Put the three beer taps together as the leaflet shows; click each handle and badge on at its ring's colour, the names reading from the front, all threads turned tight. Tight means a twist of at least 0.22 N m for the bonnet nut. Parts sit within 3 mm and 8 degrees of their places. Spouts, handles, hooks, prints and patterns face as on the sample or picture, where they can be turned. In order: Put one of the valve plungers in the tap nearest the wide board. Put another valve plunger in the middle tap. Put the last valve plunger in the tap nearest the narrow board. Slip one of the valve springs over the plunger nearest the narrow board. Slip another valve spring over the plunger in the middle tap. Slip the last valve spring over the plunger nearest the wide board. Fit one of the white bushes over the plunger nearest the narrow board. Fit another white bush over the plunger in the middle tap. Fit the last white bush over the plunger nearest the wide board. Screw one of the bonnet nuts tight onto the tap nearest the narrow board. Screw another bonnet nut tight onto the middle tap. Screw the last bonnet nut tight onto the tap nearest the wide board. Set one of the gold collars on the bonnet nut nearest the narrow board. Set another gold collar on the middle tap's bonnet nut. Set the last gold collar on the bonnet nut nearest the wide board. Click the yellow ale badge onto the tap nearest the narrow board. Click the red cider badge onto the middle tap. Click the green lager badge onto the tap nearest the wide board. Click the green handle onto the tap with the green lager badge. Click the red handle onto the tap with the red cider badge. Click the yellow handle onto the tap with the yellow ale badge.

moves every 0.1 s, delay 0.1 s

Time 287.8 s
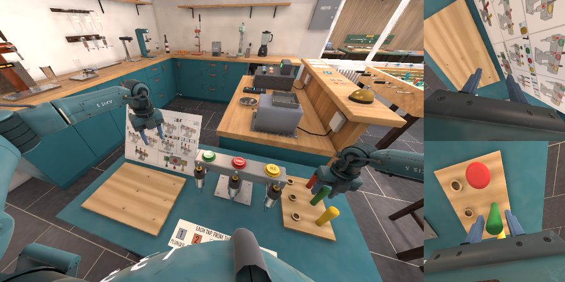C540 R605624322500600500595500470040e625534259 L437594369500600500579500561054e395539307 E511540

R500500500500500500464
hold
hold
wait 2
R500488500
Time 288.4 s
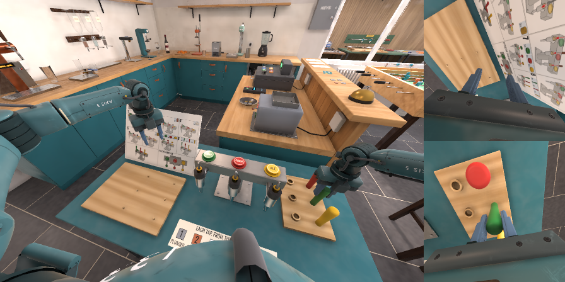C540 R605624322500600500595500470028e625534259 L437594369500600500579500561054e395539307 E511540

R499474500
R496460500e502482493
R491451500
R483449500
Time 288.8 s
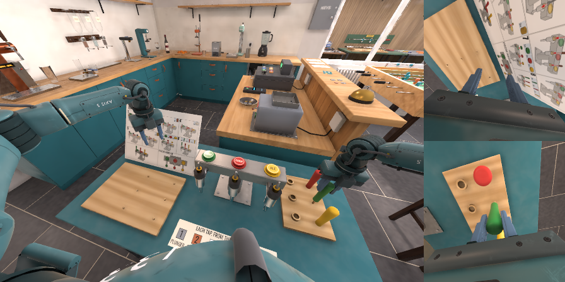C540 R604612323500600500595500470028e626527256 L437594369500600500579500561054e395539307 E511540

R474452500
R467458501
R462461501
R457465501e487479515
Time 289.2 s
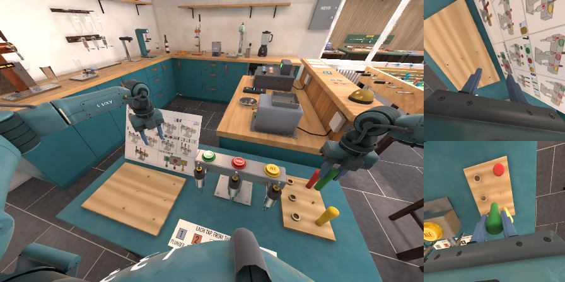C540 R594594323500600500595500470028e625522256 L437594369500600500579500561054e395539307 E511540

R454468501
R453472501
R452475502500500500500
R450477502
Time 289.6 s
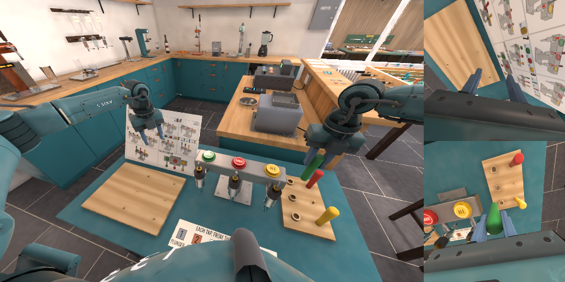C540 R572579324500600500595500470028e617512266 L437594369500600500579500561054e395539307 E511540

R449479502e473481523
R449480501e470482523
R449480502e468483522
R449480502
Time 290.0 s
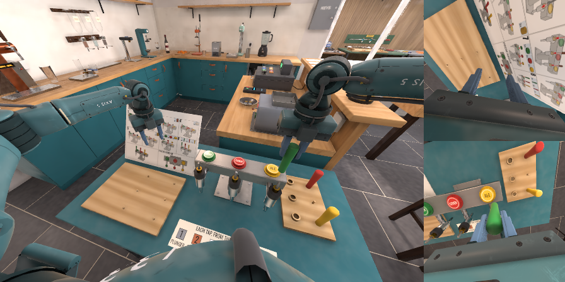C540 R550569324500600500595500470028e604505276 L437594369500600500579500561054e395539307 E511540

R448480502500500500500
R449480502
R449481502e459487516
R448483502e457488514
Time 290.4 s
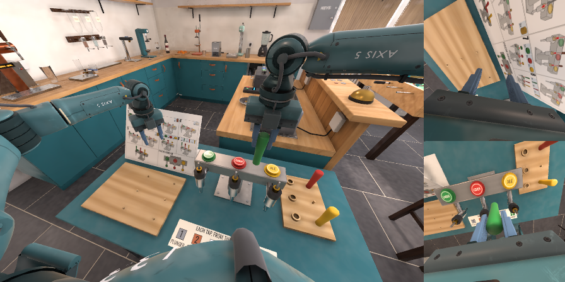C540 R527561325500600500595500470028e587499284 L437594369500600500579500561054e395539307 E511540

R447484502e455491513
R446487502e453494512
R447491502
R451500501
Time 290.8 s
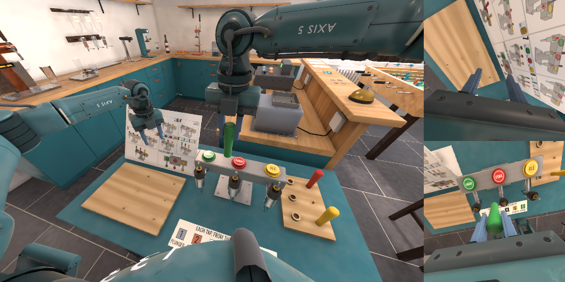C540 R504555326500600500595500470028e567496289 L437594369500600500579500561054e395539307 E511540

R457508501
R472517502
R486521501
R497514500
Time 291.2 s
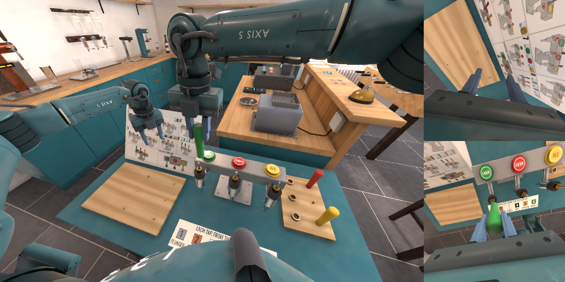C540 R489559327500600500595500470028e556500293 L437594369500600500579500561054e395539307 E511540

R500505500
hold
hold
R500504500
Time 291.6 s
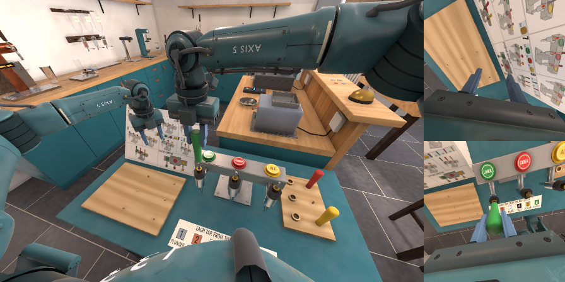C540 R488562327500600500595500470028e556501293 L437594369500600500579500561054e395539307 E511540

R500508499
R500508499
R500505500
R500506500
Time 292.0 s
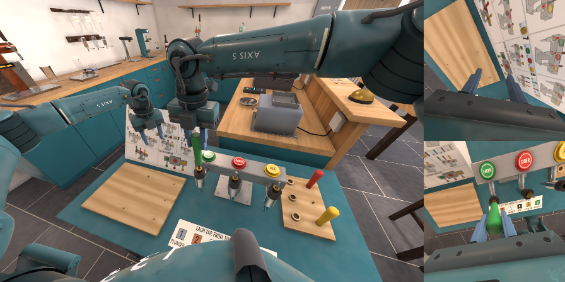C540 R488565326500600500595500470028e556502293 L437594369500600500579500561054e395539307 E511540

R500507500
hold
hold
R500500499
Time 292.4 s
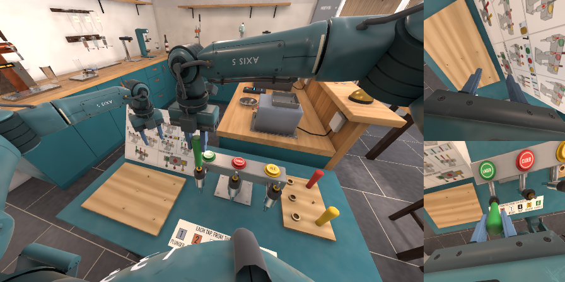C540 R488566326500600500595500470028e556503294 L437594369500600500579500561054e395539307 E511540

hold
R500501500
R500507501e498500500
R500514500
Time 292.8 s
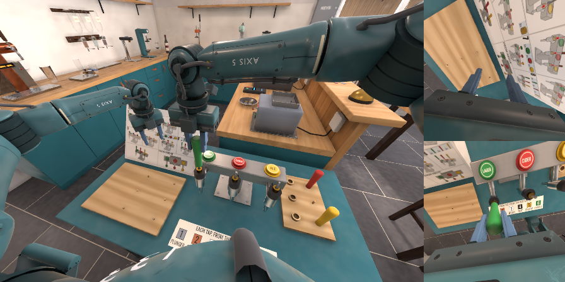C540 R488568326500600500595500470028e556503294 L437594369500600500579500561054e395539307 E511540

R500515500
R500512500
R500510500
R500515500
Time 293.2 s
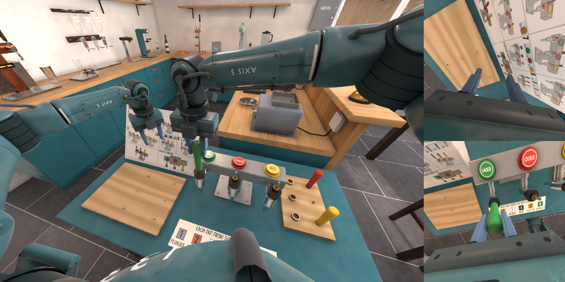C540 R488571327500600500595501470028e556504295 L437594369500600500579500561054e395539307 E511540

R500519500
R500522500
R501523500
hold
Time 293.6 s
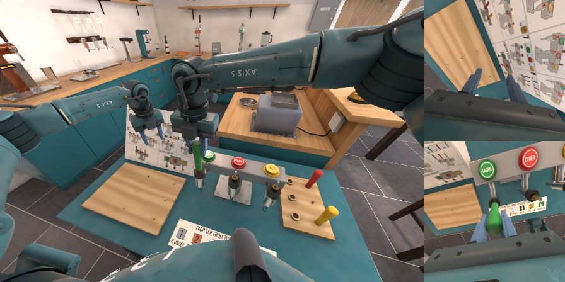C540 R488572327499600501595501470028e556504296 L437594369500600500579500561054e395539308 E511540

hold
hold
R501516500
R501510500
R500504500
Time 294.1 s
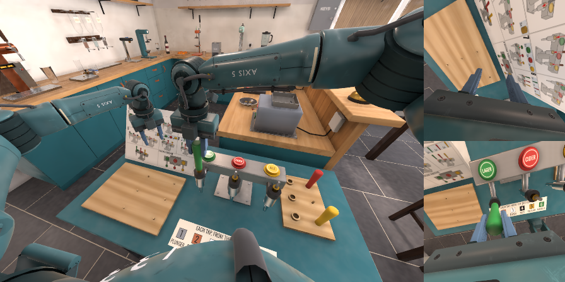C540 R488571327499600501595501470028e556504295 L437594369500600500579500561054e395539307 E511540

R500499500
R501498500
hold
hold
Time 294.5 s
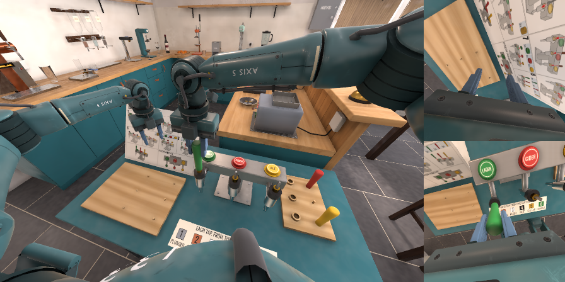C540 R488571326499600500595501470028e557504295 L437594369500600500579500561054e395539307 E511540

hold
R500498500499499499518
hold
hold
R500500499500500499500
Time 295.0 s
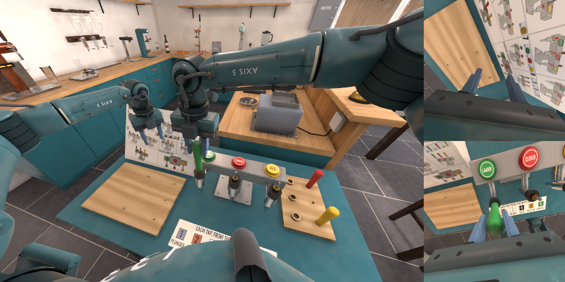C540 R488571326499600500595501470043e556504295 L437594369500600500579500561054e395539307 E511540

R500498500
R500488500
R500476500
R502465500
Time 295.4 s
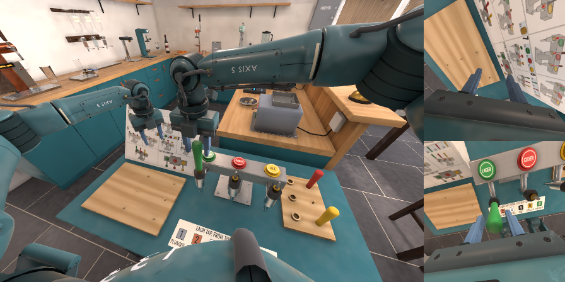C540 R488569326500600500595500470046e556503294 L437594369500600500579500561054e395539307 E511540

R504462500e501483491
R512471502
R521486503
R534503504 L500500500
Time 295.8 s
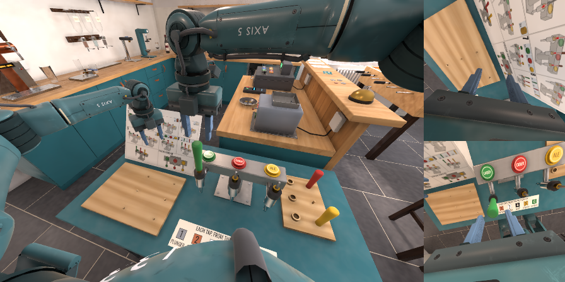C540 R492554327500600500595500470046e560497291 L437594369500600500579500561054e395539307 E511540

R543514506
R548520506
R548522506e539508494
R547521506e537508492 Le500497500
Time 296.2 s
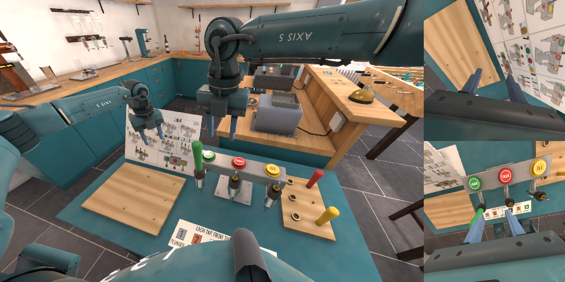C540 R510560329500600500595500470046e577500289 L437594369500600500579500561054e395539307 E511540

R548521506e537510491
R549521506e536512491
R549522507e534513489
R548521507e531513488
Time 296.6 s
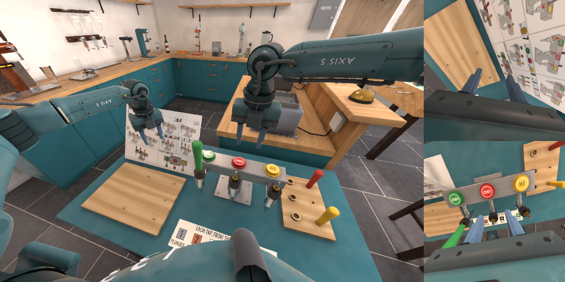C540 R531569332500600500595500470046e592505285 L437594369500600500579500561054e395538307 E511540

R548521506e529513487
R548521506e528515487
R549521507e526515486
R549521507500500500500e523514486
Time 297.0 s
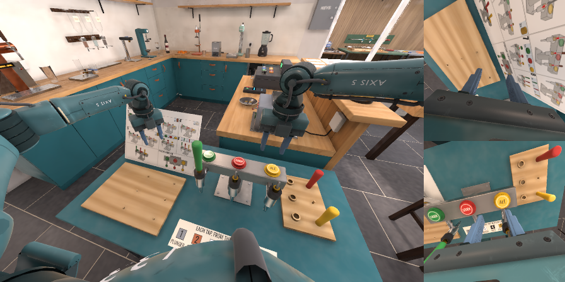C540 R552578334500600500595500470046e604511279 L437594369500600500579500561054e395538307 E511540

R548521507e521515487
R548521507e519514487
R548521507e516513488
R548521507e514513489
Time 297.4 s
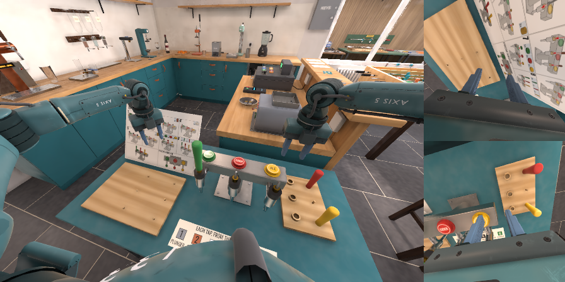C540 R573587337500600500596500470046e612517274 L437594369500600500579500561054e395538307 E511540

R549521507
R549521507
R548522507
R546523506
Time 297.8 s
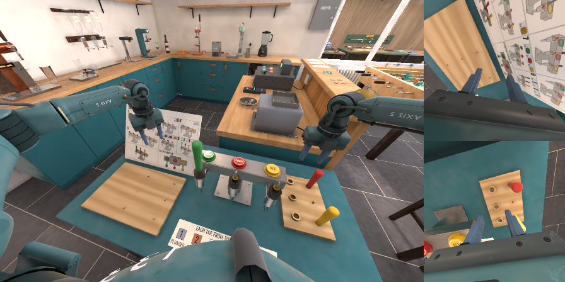C540 R595596340500600500596500470046e617524270 L437594369500600500579500561054e395538307 E511540

R541524506
R529525504
R516524503500500500500
R506514501
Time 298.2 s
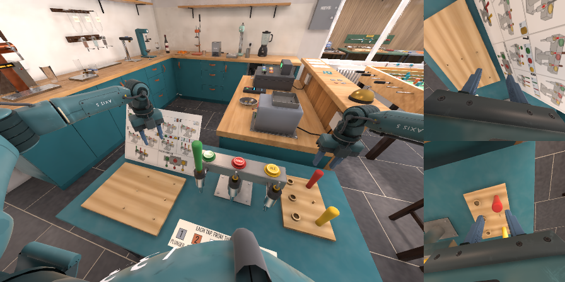C540 R610607342500600499596500470046e618530271 L437594369500600500579500561054e395538307 E511540

R501505501
R499500500
hold
R500501500
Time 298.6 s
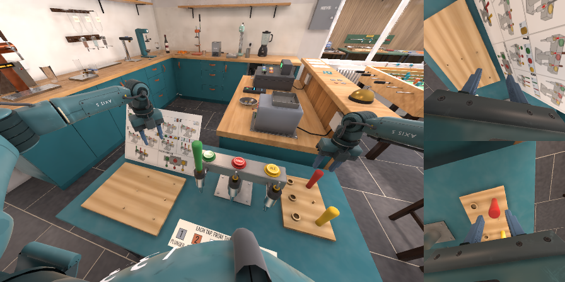C540 R610609342500600499596500470046e618531271 L437594369500600500579500561054e395538307 E511540

R500509499
R499519499
R499527499e497510504
R499528500e496510505
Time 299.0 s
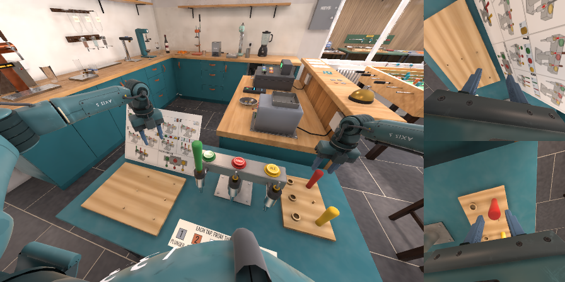C540 R610615342500600499596500470046e617534272 L437594369500600500579500561054e395538307 E511540

R500524500e497510504
R500517500e498507503
R500509500
hold
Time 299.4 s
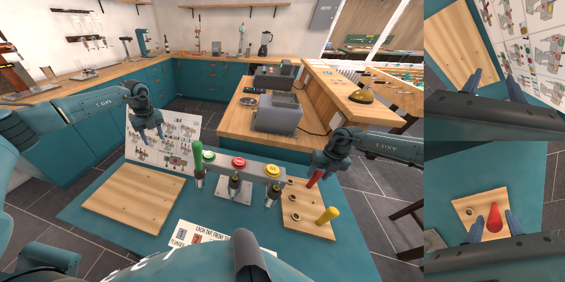C540 R610624342500600499596499470046e616537274 L437594369500600500579500561054e395538307 E511540

hold
R500500499500500500460
R500500500500500500460
R500500500500500500460
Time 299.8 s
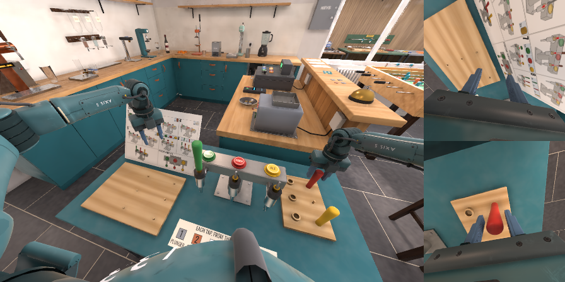C540 R610624342500600500596500471035e616537274 L437593369500600500579500561054e395538307 E511540

hold
hold
hold
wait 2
R500488500
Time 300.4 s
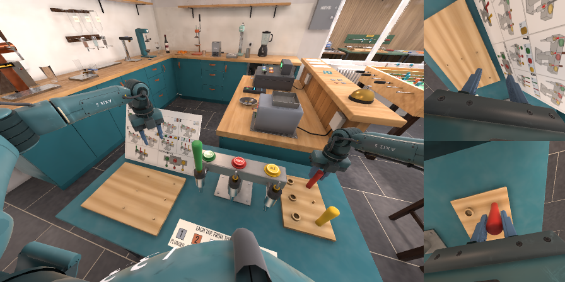C540 R610624342500600500596500470028e616537274 L437593369500600500579500561054e395538307 E511540

R499474500
R496459499
R491451497
R483449495
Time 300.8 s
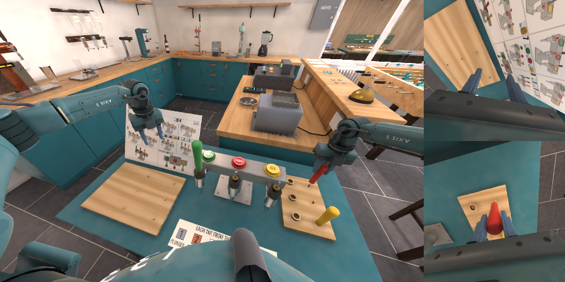C540 R608608341500600500596500470028e618530270 L437593369500600500579500561054e395538307 E511540

R474452493
R467457491e499476495
R462461490e497477497
R458467488e495480499
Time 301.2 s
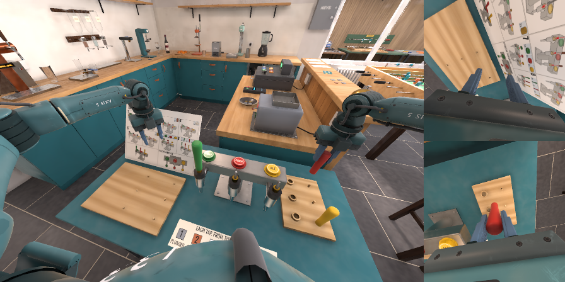C540 R595590338500600500595500470028e618520267 L437594369500600500579500561054e395538307 E511540

R456470488e493481501
R454473487
R451475487500500500500
R451478487
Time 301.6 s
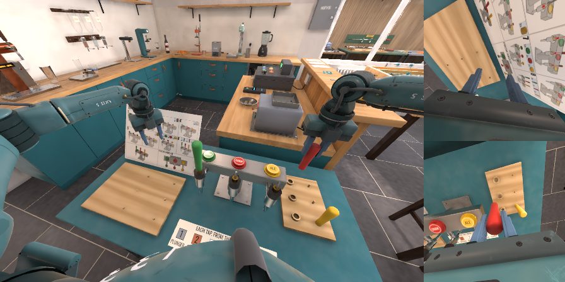C540 R575577332500600500595500470028e614512269 L437594369500600500579500561054e395538307 E511540

R451480487
R450481487
R449481486e478482513
R449481486e475481513
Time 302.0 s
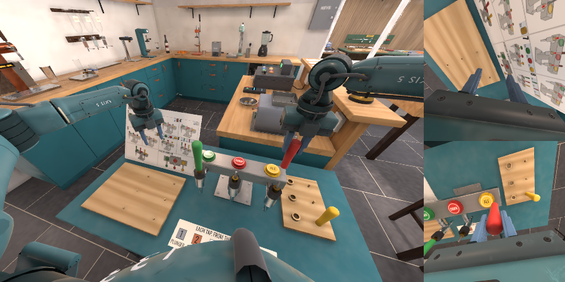C540 R553569327500600500595500470028e606506274 L437594369500600500579500561054e395538307 E511540

R449482487e473483513
R449484487e470484514
R449484487500500500500
R452487487
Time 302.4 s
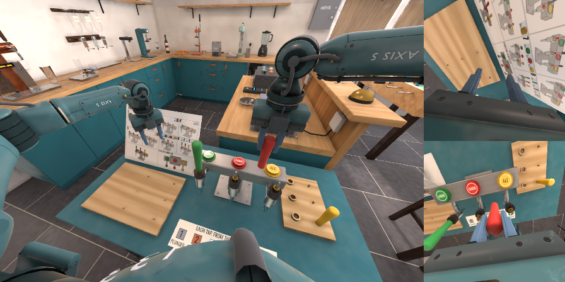C540 R531562321500600500595500470028e594498280 L437594369500600500579500561054e395538307 E511540

R456492488
R469499492
R483505495
R494505498
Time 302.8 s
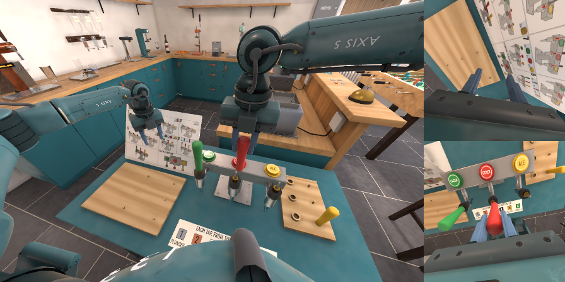C540 R517561317500600500595500470028e584496284 L437594369500600500579500561054e395538307 E511540

hold
hold
hold
R501505501
R501508502
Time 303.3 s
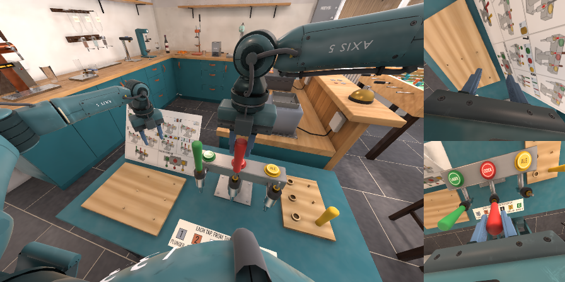C540 R517561317500600500595500470028e584497285 L437594369500600500579500561054e395538307 E511540

R500508502
R500506501
R500506500e499499500
R500507500
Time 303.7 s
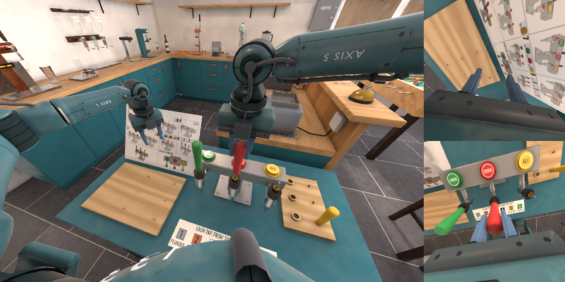C540 R517565318500600500595500470028e584498285 L437594369500600500579500561054e395538307 E511540

R500504500
hold
hold
R500507500
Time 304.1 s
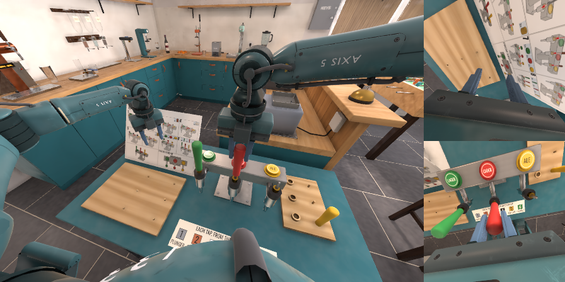C540 R517566318500600500595500470028e584498285 L437594369500600500579500561054e395538307 E511540

R500514500
R500515500
R500512500
R500510500
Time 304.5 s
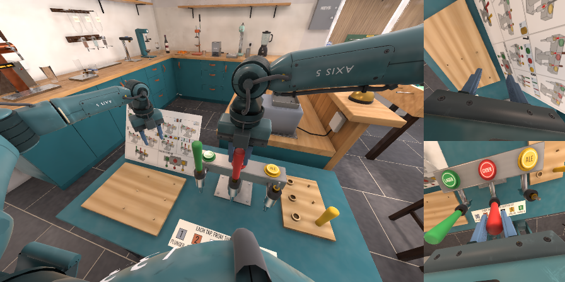C540 R517571318500600500595500470028e584500287 L437594369500600500579500561054e395538307 E511540

R500515500
R500519500
R499522500
R500523500
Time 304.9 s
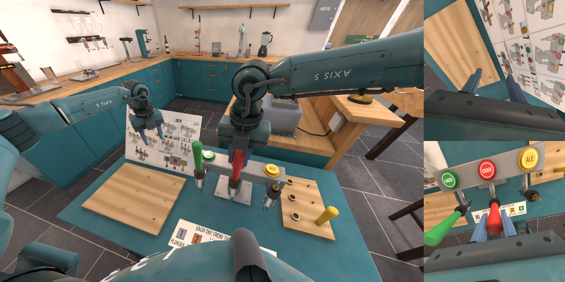C540 R517572319500600501595501470028e584501288 L437594369500600500579500561054e395538308 E511540

hold
hold
R500515500
R500510500
R499504500
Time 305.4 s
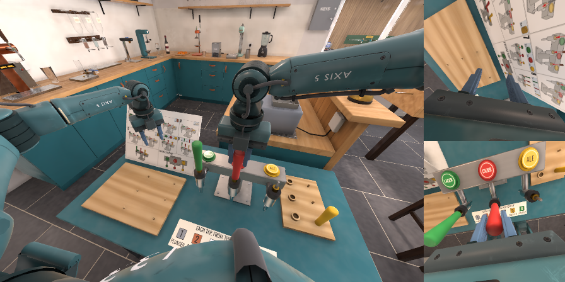C540 R517572318500600501595501470028e584501287 L437594369500600500579500561054e395538307 E511540

R499499500
R499498500
hold
hold
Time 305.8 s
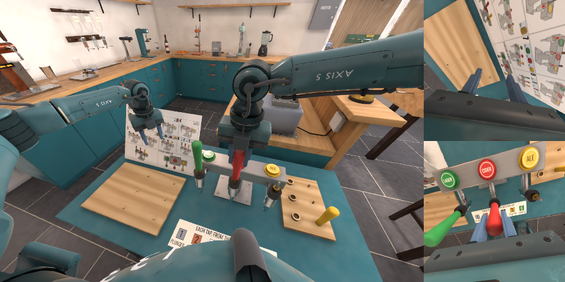C540 R517572318499600500595501470028e584501287 L437594369500600500579500561054e395538307 E511540

hold
R499498500499500499518
hold
hold
hold
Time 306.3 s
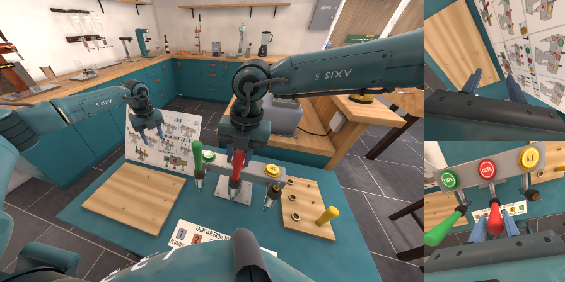C540 R517571318500600500595500470044e584501287 L437594369500600500579500561054e395538307 E511540

R501498500500500500500e499496498
R501488500e500492495
R500474500e500489493
R502461500e501486490
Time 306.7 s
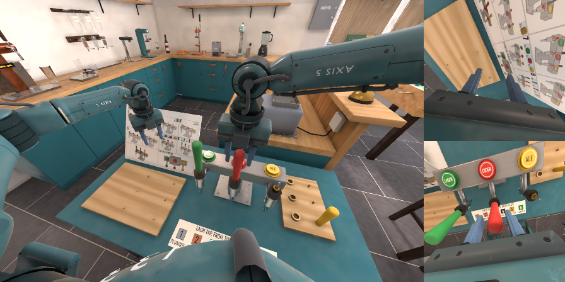C540 R517567318500600500595500470046e584498285 L437594369500600500579500561054e395538307 E511540

R506456499e503485488
R515465497e511489486
R525480495e520495485
R537499494e531503484
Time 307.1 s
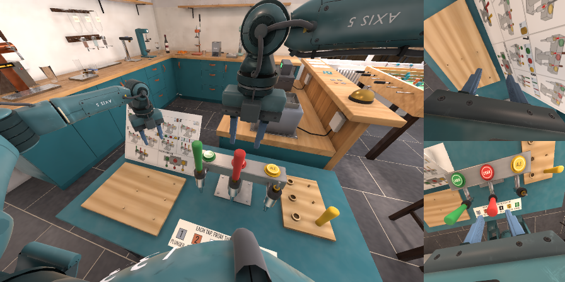C540 R521551317500600500595500470046e589493279 L437594369500600500579500561054e395538307 E511540

R547512492e539510481
R550521491e541516479
R549525491e539519478
R547527492e536519477
